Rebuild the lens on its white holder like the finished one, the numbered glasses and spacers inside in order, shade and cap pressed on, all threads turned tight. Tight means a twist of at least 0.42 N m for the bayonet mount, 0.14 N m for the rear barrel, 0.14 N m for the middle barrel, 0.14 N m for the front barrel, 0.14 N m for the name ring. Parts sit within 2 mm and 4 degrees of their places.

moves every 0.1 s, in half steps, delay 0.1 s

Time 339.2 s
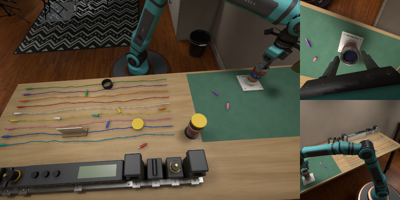C558 R633638374500600500582500558067

hold
hold
hold
R498496501500544500486
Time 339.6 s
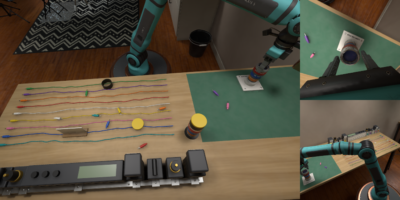C558 R633638374500600500578500563067

R498496501500590500500
R498496501500630500500
R497496504500646500500
R497496504500652500500
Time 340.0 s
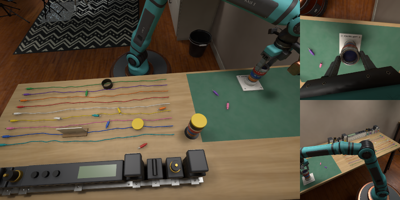C558 R633638374500600500597500524059

R499496503500654500500
R499496503500654500500
R499496503500646500500
R498496501500608500500
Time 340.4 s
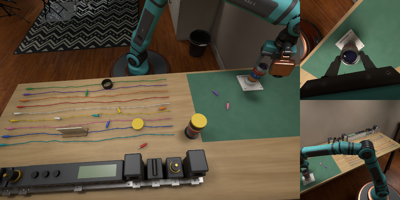C558 R633639374500600500585500447059

R498496501500566500500
hold
hold
hold
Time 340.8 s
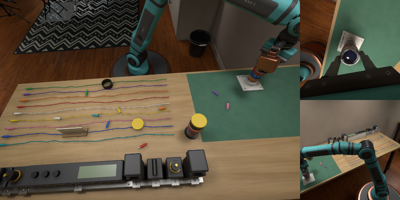C558 R633639374500600500559500419059

hold
R499496503500546500500
R499496503500586500500
R499496503500588500500
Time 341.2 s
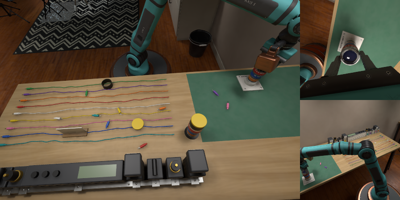C558 R633639374500600500551500414059

hold
R498496501500528500504
hold
R498498501500504500504
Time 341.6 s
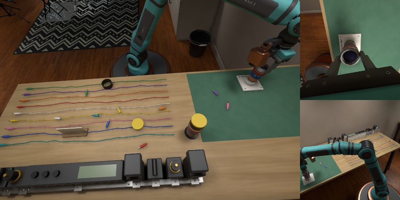C558 R633638374500600500522500402059

hold
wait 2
R498498501500504500510
hold
hold
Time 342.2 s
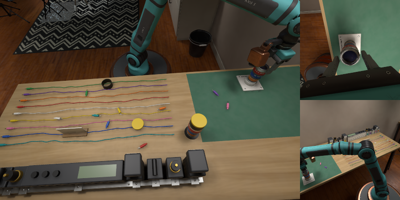C558 R633639374500600500521500402068

hold
hold
hold
R497482504500500500506
R496464502
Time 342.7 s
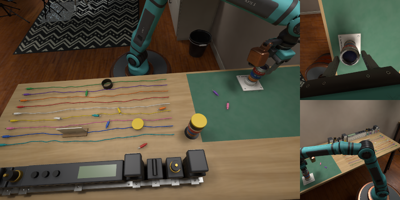C558 R633639374500600500520500402068

R495438503
R488420502
R471422502
R452434503
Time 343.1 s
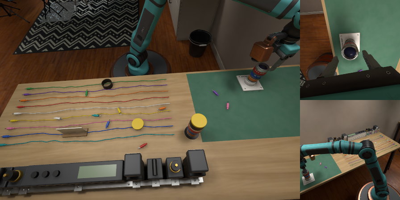C558 R632630374500600500520500402074

R424460502
R397482503
R374502502
R357512504
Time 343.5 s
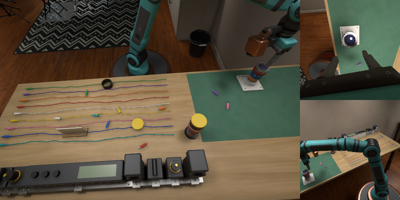C558 R621625374500600500520500402074

R350516504
R347518503
R345520504498502501500
R345520504
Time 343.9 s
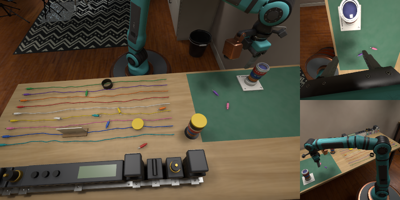C558 R599627375500600500520500402074

R345520504
R346518506
R346520506
R345520504500502500500
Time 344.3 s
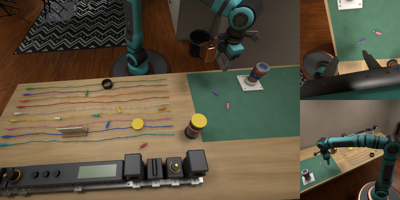C558 R576631375500600500520500402074

R345520504
R345520504
R345520504
R345520504
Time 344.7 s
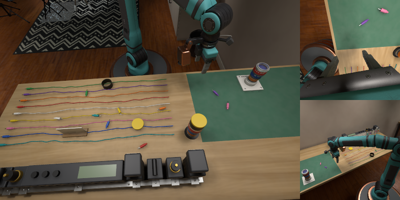C558 R550635376501600500519500402074

R347520503
R347520503
R345520504499502503500
R345520504
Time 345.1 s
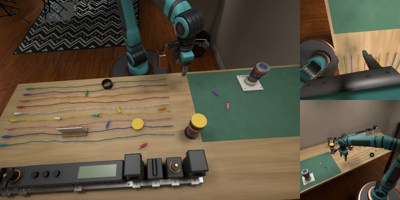C558 R530638377501600500519500402074

R345520504
R345520504
R347520503
R347520503498502501500
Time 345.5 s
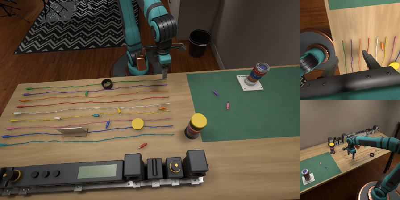C558 R507641377501600500518500402074

R347520503
R347518503
R345520504
R344520502
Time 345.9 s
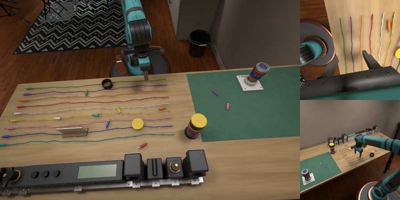C558 R484645378501600500517500401074

R344520502
R344520502499502503500
R346520501
R347520503
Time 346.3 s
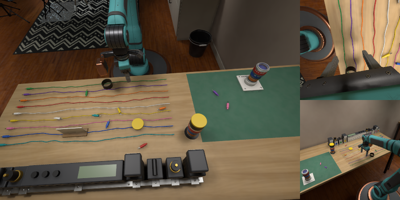C558 R460648379501600500517500401074

R352522503
R360524502
R383530502
R408536502
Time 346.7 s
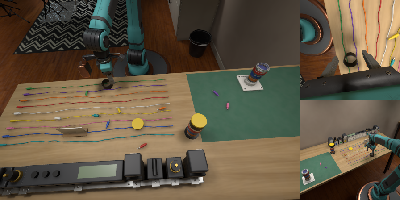C558 R439652379501600500516499401074

R439536501
R464530501
R484520500
hold
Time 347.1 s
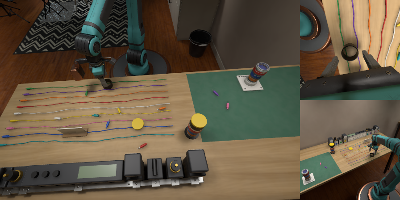C558 R429657379501600500516500401074

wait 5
R501498502
R503498501
hold
hold
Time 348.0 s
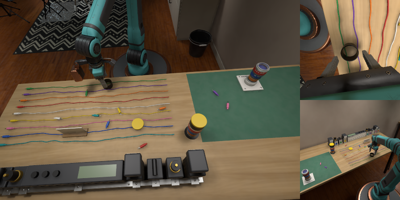C558 R429658379500600500516500401074

hold
R501506502
R501514502
R502526504
R502534504
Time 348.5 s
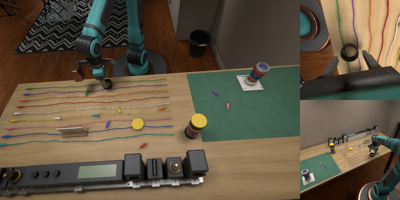C558 R429659379500600500516500401074

R502536504
R501534502
R501526502
R501518502
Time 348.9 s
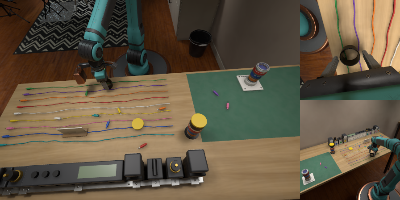C558 R429664379500600500516500401074

R501510502
hold
hold
hold
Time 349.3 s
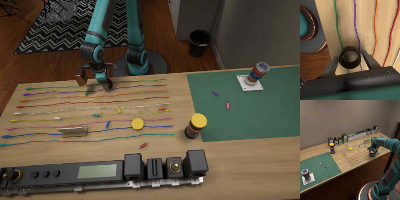C558 R429667379500600500516500401074

hold
R500498500500502500477
hold
hold
R501498502500500500500
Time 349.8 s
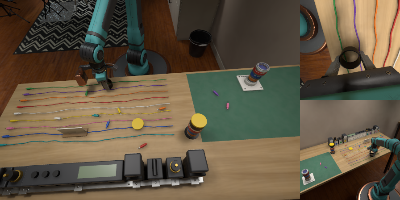C558 R429667379500600500516500401058

hold
R501498502500500500492
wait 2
R503484501
R508470502
R526454502
R548448501
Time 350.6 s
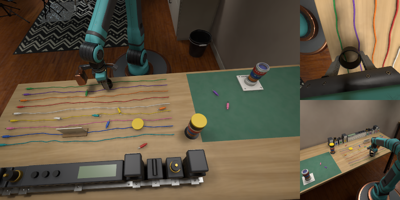C558 R429666379500600500516500401058

R582450501
R611456499501500502500
R634464500
R646470501499502503500
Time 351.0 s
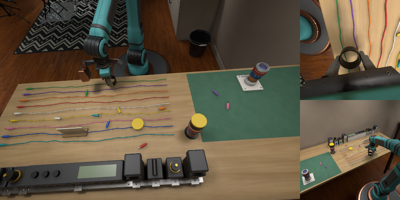C558 R439659379499600500516500401058

R650472501
R653474502
R655474501
R655474501500502500500
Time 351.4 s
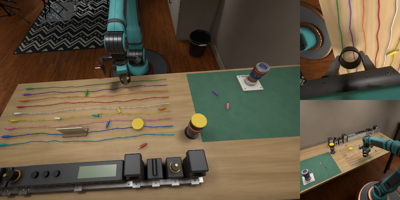C558 R461654378497600500515500401058

R655474501
R655472501500502500500
R655474501
R655474501500502500500
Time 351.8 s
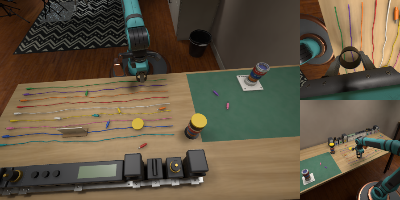C558 R484650378496600500514500401058

R655474501
R655474501
R655474501500500500500
R655474501500502500500
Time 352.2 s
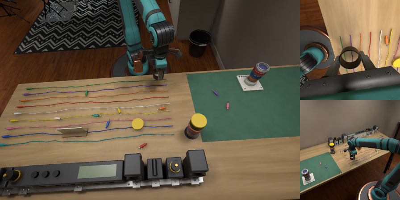C558 R507647377495600499513500401058

R655474501
R655474501500502500500
R655474501
R655474501501500502500
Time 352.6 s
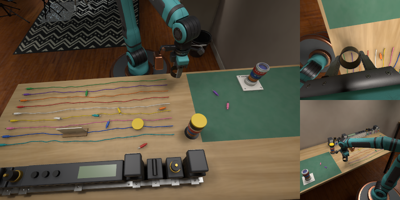C558 R530643377495600499512500401058

R655474501
R655474501501502502500
R655474501
R652474500498502501500
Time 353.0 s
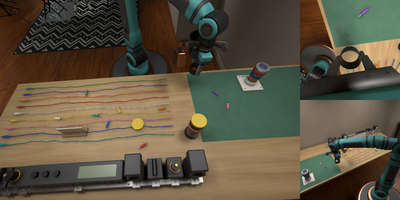C558 R554639376493600499512500401058

R652474500
R652474500498502501500
R652474500
R652474500501502502500
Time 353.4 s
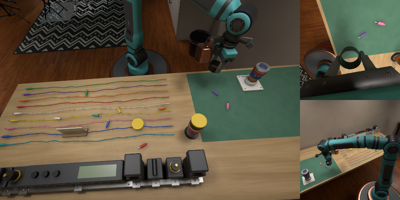C558 R577635376492600499511500401058

R652474500
R651472503
R650472501500502500500
R649472502500502500500
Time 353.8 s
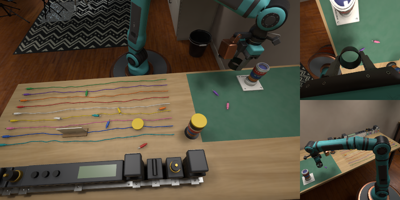C558 R600632375491600499510500401058

R641476501
R631482502
R610496502500500500500
R585508502
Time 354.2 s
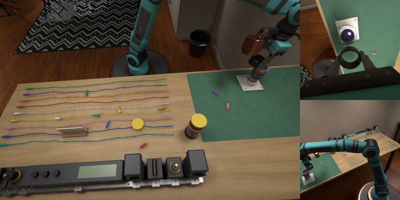C558 R622628374490600499509500400058

R556518502
R530520502
R513514502
hold
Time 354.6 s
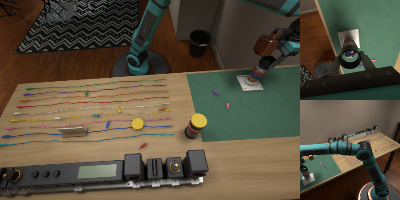C558 R634630374490599499509500400058

hold
hold
R498498501
hold
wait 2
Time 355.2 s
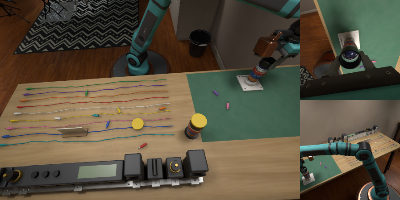C558 R634632374490599499509500400058

R496496502
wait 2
R496498502
R496502502
R496504502
R498508501
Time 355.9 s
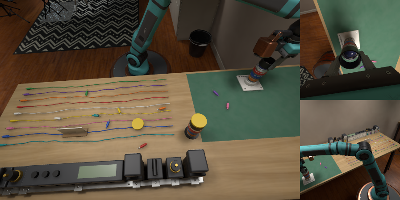C558 R634632374490600499509500400058

R496508502
hold
R494502501
R494502501499500498500
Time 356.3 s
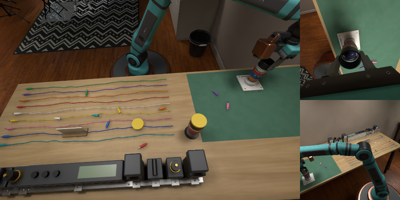C558 R634633374490600499509500400058

R494502501500500496500
R496502502501500490500
R496500502501500486500
R496500502500500484500
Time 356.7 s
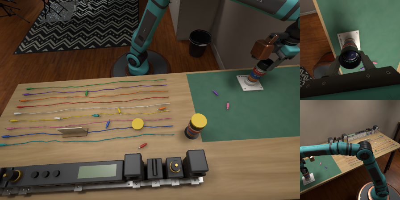C558 R633634374493600500509500400058

R498500501500500487500
R499498503500500491500
hold
hold
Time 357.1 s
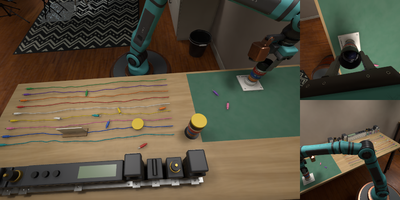C558 R633635374500600500509500400058

hold
R498504501
R496512502
R496518502
R498524501
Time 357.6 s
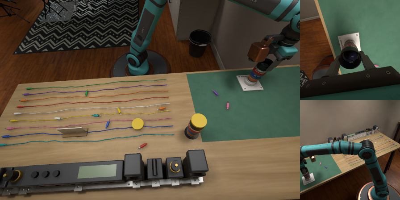C558 R633635374500600500509500400058

R498530501
R498532501
R498534501
hold
R498526501
R498518501
R498510501
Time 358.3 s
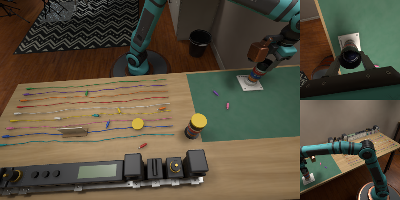C558 R633635374501600500509500400058

R498504501
R498502501
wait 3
R496496502
hold
hold
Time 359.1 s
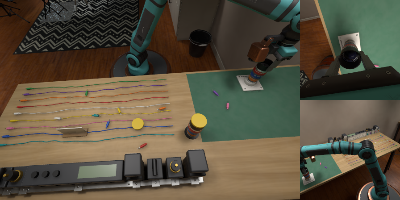C558 R633635374500600500509500400058

hold
R498496501500500500510
hold
hold
hold
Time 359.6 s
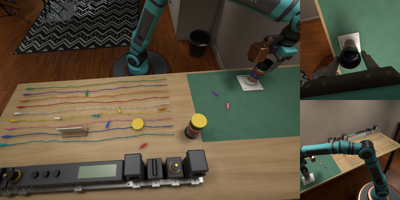C558 R633635374500600500509500400068

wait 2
R497486504500500500506
R497470504
R496442502
R493420499
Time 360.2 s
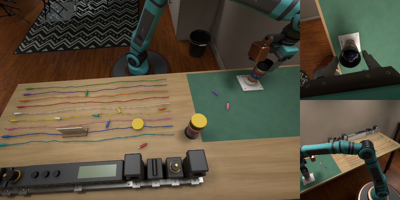C558 R633633374500600500509500400074

R481416494
R464426488
R439454479
R413480470
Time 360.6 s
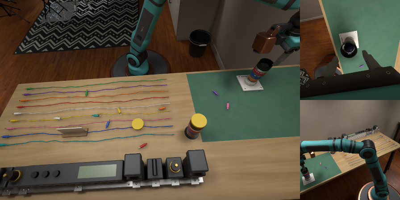C558 R631622373500600500509500400074

R388504460
R371520454500502500500
R362528450
R356532448
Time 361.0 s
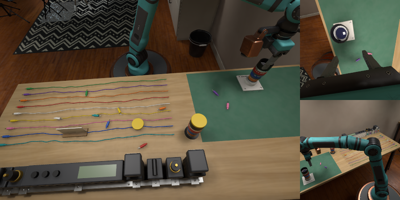C558 R614622367500600501509500400074

R356532448
R356532448
R356532448
R355532446
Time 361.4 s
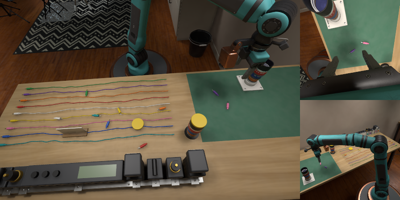C558 R593628359501600501508501400074

R355532446
R355532446
R355532446
R354534449
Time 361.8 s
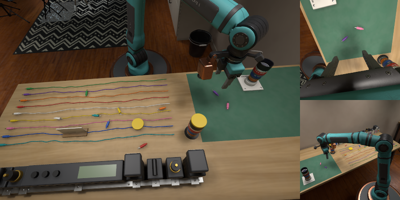C558 R571633351501600501508501400074

R356534448498502501500
R354532449
R355532446
R355534446
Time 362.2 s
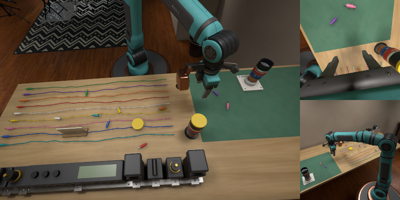C558 R547639342501600500508500400074

R355534446
R355532446
R355532446
R355532446
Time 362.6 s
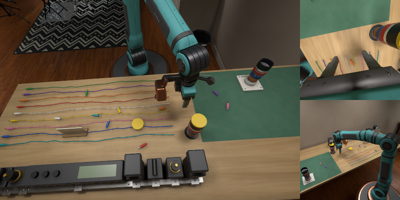C558 R527644335501600500508500400074

R355532446
R355534446
R355534446
R356534448
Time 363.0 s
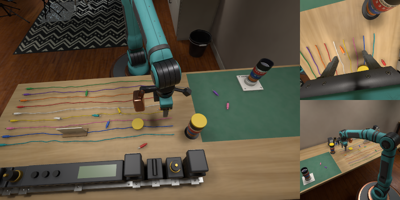C558 R503650326501600500508500400074

R361532448
R370534452
R391538459499502503500
R415544469
